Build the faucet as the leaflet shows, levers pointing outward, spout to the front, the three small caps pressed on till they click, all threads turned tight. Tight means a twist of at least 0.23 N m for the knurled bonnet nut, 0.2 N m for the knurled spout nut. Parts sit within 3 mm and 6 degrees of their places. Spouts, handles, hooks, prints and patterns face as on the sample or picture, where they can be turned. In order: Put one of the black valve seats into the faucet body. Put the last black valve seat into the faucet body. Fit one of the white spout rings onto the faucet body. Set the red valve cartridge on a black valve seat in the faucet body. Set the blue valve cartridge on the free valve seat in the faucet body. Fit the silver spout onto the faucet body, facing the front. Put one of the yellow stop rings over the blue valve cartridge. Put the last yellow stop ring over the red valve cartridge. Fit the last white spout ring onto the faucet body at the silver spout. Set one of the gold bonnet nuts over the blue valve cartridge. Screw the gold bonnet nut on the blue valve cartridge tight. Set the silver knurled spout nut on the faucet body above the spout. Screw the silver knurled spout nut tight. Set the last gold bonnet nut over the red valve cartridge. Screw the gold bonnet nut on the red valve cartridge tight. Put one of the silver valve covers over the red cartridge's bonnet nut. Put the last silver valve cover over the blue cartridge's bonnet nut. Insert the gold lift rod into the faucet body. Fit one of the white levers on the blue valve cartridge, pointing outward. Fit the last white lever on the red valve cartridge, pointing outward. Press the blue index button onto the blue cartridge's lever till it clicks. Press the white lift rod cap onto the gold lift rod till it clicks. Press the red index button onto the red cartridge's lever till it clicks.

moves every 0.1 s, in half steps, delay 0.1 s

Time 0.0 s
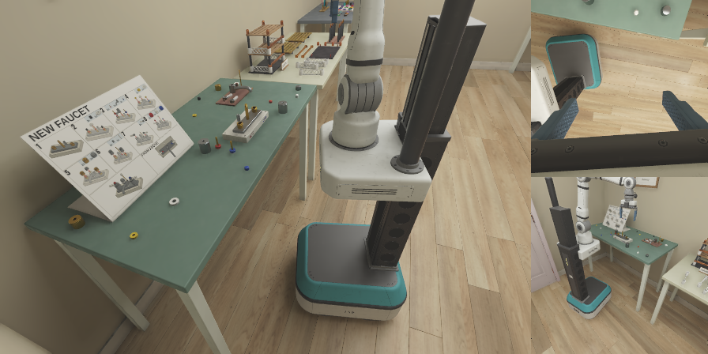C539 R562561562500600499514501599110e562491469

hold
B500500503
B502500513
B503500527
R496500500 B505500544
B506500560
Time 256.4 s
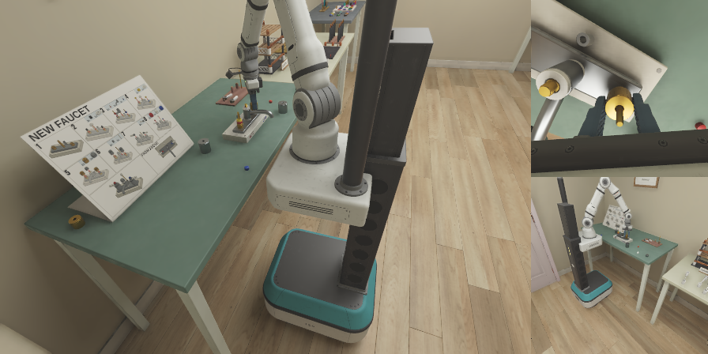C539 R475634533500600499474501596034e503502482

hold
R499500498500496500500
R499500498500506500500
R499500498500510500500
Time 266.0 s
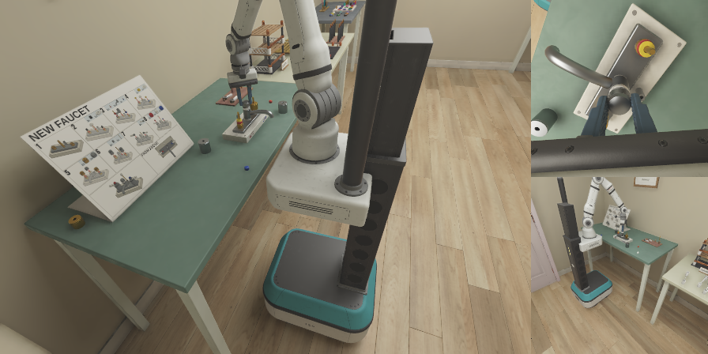C539 R467622517500600500401500487029e507495465

R499500498499618503500
R499500498499620503500
R499500498499620503500
R499502498500620504500
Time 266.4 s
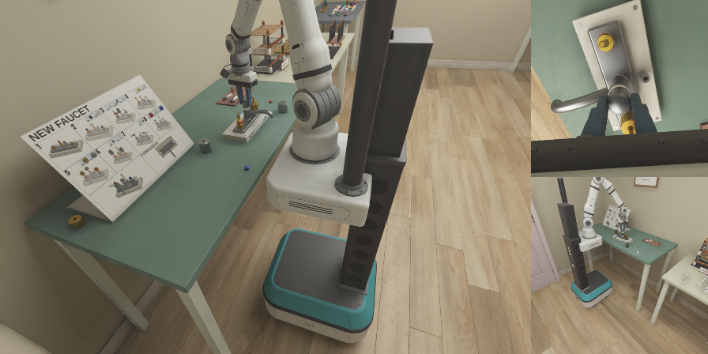C539 R468622516501600500423501564029e507495465

R499502498502620504500
R499500498501620502500
R499500498501618502500
R499500498501618502500
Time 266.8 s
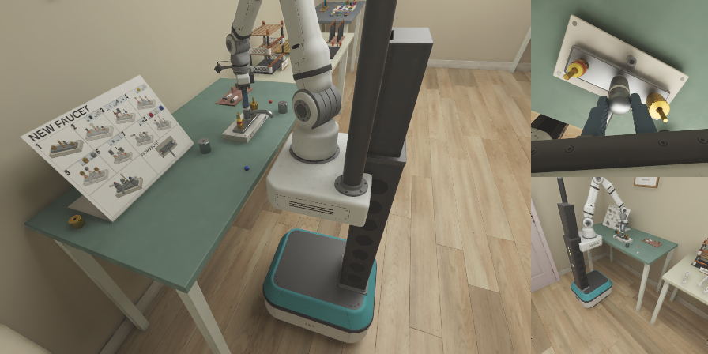C539 R468622516500600500497500600029e507495465

R499500498501620502500
R499500498501620502500
R500500500501618502500
R500500500499618503500
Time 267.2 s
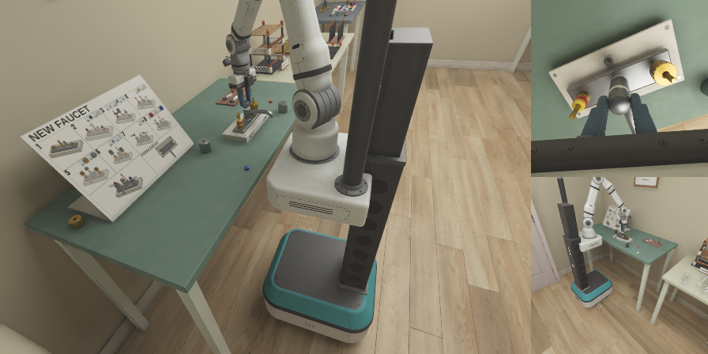C539 R468623516500600500565500576029e507495465

R498500501499618503500
R500500500499618503500
R500500500499618503500
R500502500501620502500
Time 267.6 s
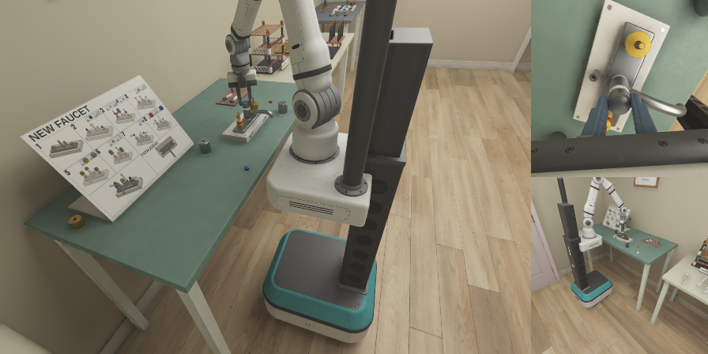C539 R467623516501600500600499493029e507495465

R500502500502620504500
R500502500502618504500
R500500500502618504500
R500500500502618504500
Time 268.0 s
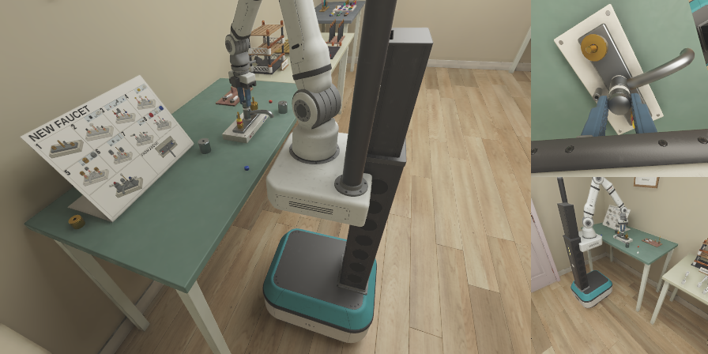C539 R467623516501600500561499421029e506496465

R500500500501618502500
R500500500501618502500
R500500500501616502500
R500502500501606502510
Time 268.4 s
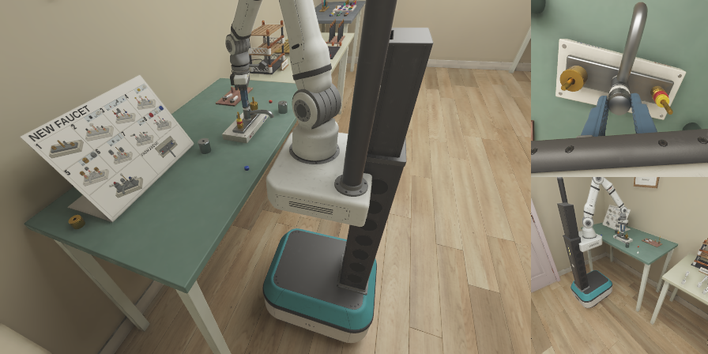C539 R467623516500600500483500402029e507496466

R502500499501564502508
R501498497500514500500
R502498499500452500500
R500498500502408499500
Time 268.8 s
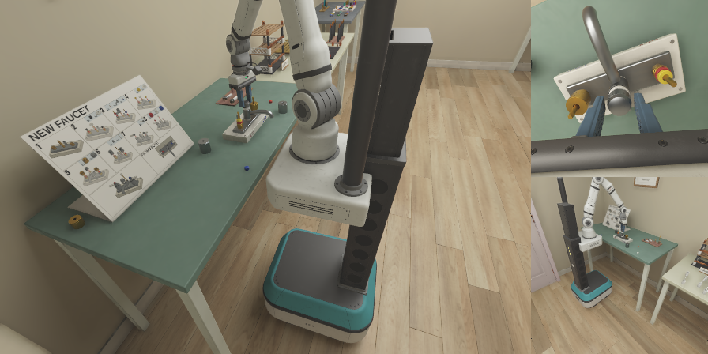C539 R468623516500600500439500421037e507495465

R500500500502386499500
R500500500500382500500
R500500500500382500500
R498500501500382500500
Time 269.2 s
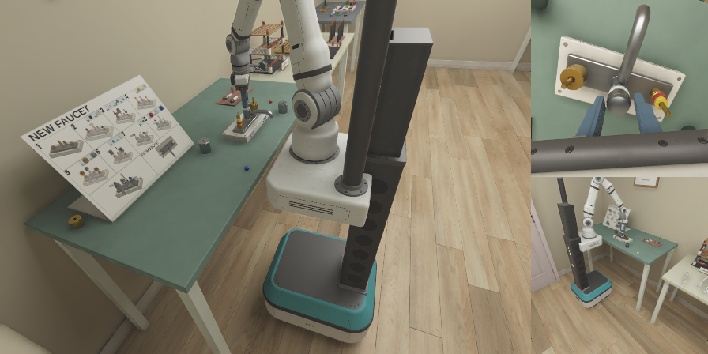C539 R468623516500600500508500400037e507495465

R500500500502382499500
R500500500502382499500
R500500500501382497500
R500500500499380498500
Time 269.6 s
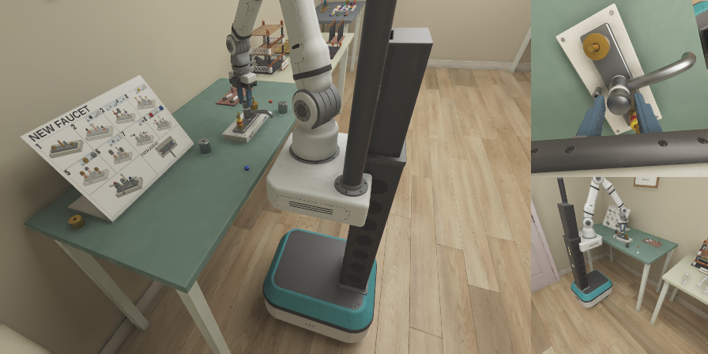C539 R468623516500600500579501439037e507495465

R500500500499380498500
R500500500500382500500
R500498500502382499500
R500498500502382499500
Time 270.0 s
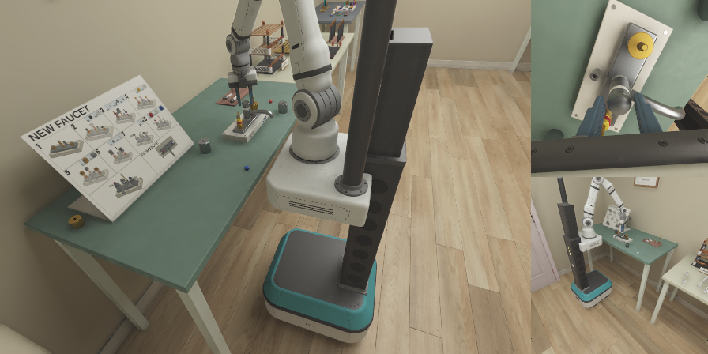C539 R467623516500600500598500518037e507495465

R500500500502382499500
R500500500499382498500
R500500500499382498500
R500500500500382500500
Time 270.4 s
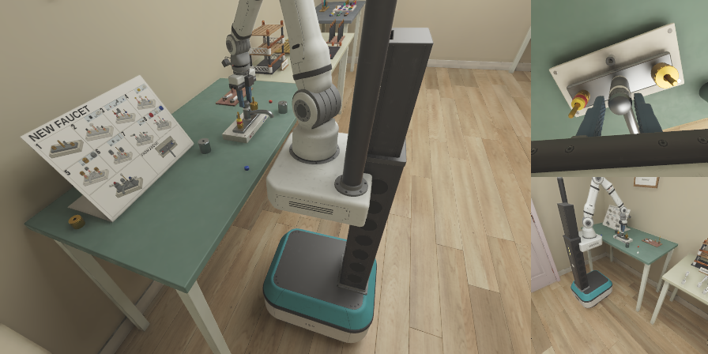C539 R467623516500600500552500585037e507495465

R502500499502382499500
R500500500502382499500
R500500500502382499500
R500500500500382500500
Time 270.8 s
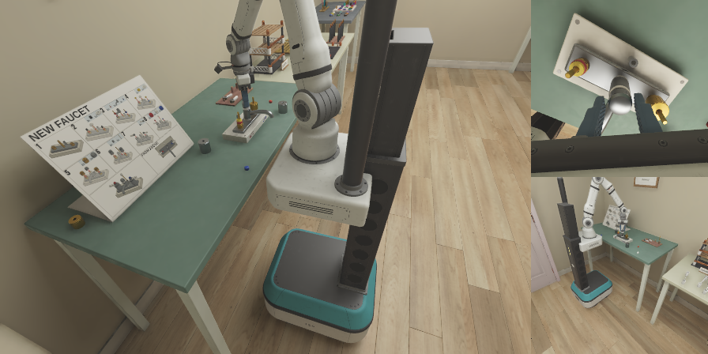C539 R468623516500600500482500598037e507495465

R500498500501380497500
R500498500502380499500
R500500500502382499500
R500500500500384500500
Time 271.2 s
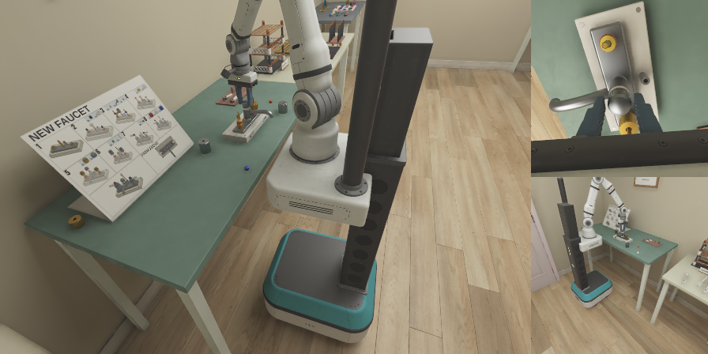C539 R467623516500600500415500552037e507495465

R500500500499390498500
R500500500502402499500
R500500500502438499500
R500500500500476500500
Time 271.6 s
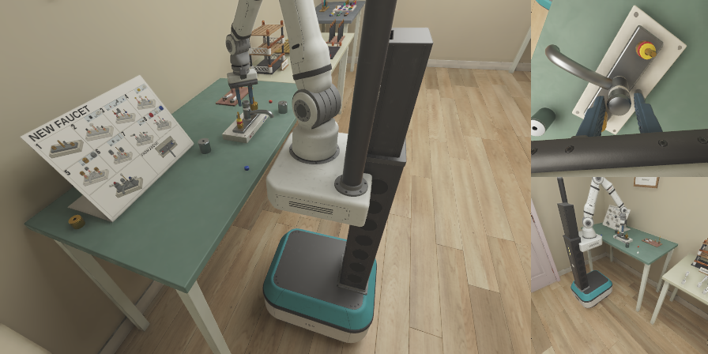C539 R467623516500600500405500468037e507495465

hold
hold
R502498499500512500487
R502498499500530500500
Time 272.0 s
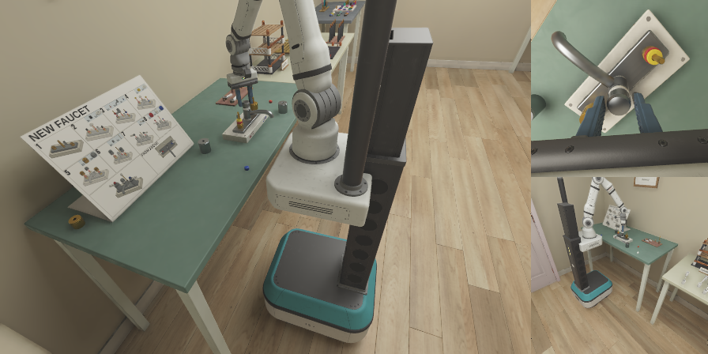C539 R467623516500600500409500458037e507495465

R500500500500564500500
R500500500500596500500
R500500500499614503500
R500500500499618503500
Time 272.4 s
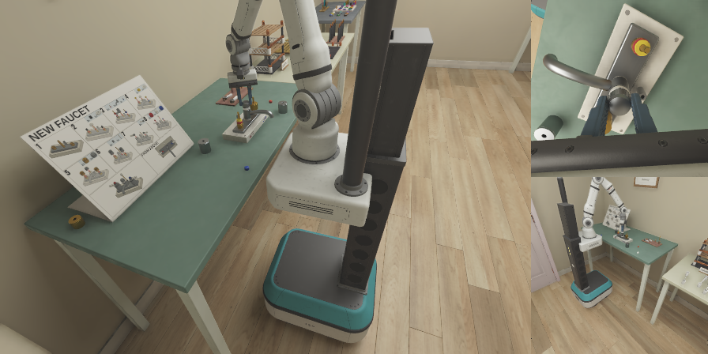C539 R468623516500600500401500488029e507495465

R500500500498618501500
R500500500499618503500
R500500500501620502500
R502500499501620502500
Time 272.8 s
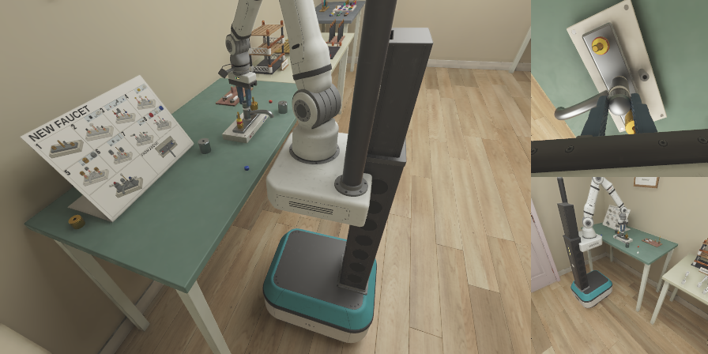C539 R467623516500600500431500572029e507495465

R502500499501618502500
R502500499501618502500
R502500499499618503500
R502500499499618503500
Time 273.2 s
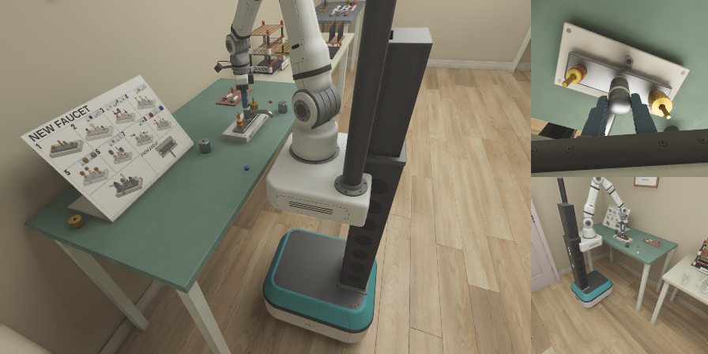C539 R467623516500600500508500600029e507495465

R502500499498618501500
R501500497498618501500
R501500497499618503500
R501500497499620503500
